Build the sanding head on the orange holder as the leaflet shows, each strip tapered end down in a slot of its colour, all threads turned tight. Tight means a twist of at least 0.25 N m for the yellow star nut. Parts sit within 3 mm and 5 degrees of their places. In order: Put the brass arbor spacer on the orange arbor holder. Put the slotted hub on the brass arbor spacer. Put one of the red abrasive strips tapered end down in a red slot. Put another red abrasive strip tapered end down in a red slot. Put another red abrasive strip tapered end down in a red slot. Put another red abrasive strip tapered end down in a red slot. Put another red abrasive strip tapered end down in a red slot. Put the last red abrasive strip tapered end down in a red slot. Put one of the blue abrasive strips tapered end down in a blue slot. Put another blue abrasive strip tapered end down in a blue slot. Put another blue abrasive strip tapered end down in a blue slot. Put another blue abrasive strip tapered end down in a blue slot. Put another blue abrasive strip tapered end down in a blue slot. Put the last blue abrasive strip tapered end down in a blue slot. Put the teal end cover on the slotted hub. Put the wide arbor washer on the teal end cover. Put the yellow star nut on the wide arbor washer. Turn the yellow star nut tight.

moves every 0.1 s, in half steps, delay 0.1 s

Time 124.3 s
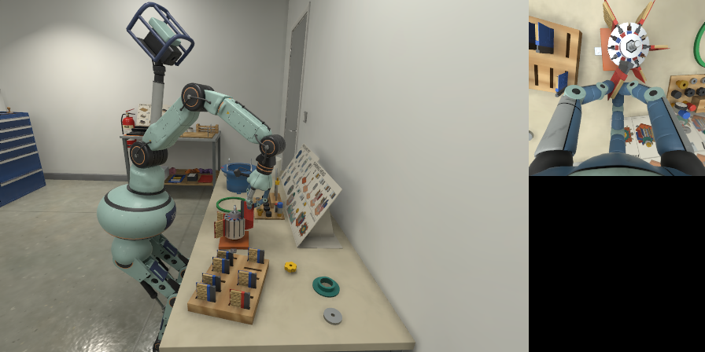C519 R492610471473596509545504589003t500487645i506505644m495505644e439514503

R500510500
R500510500
R500506500
hold
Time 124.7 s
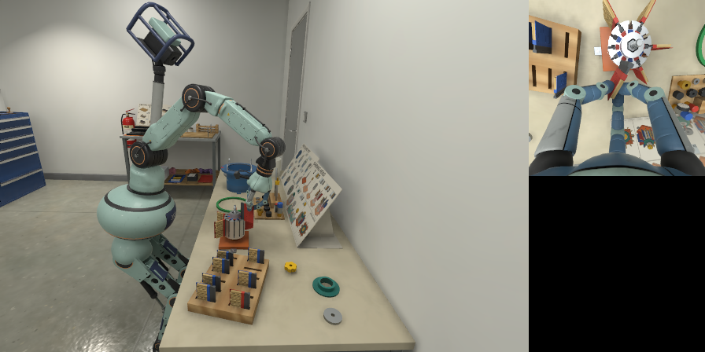C519 R492612471473596509545504589003t500487645i506505644m495505644e439515503

hold
R501514502500498500500
R501532502500494500500
R501544502500494500500
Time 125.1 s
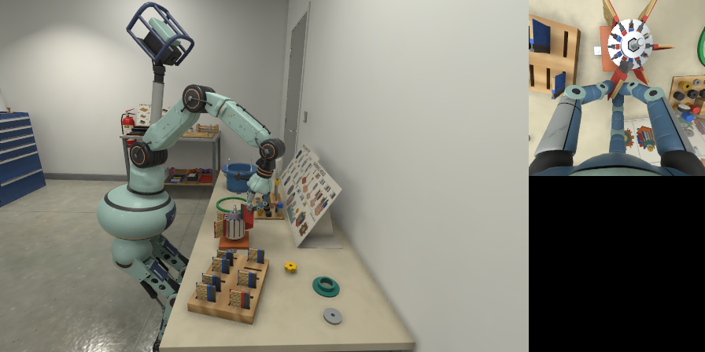C519 R492614472473596509544504590003t500487645i506505644m495505644e440515503

R500550500500496500500
R500546500
R500542500t500511495i490493493m511492493
R500534500t500504498i496498498m504497498
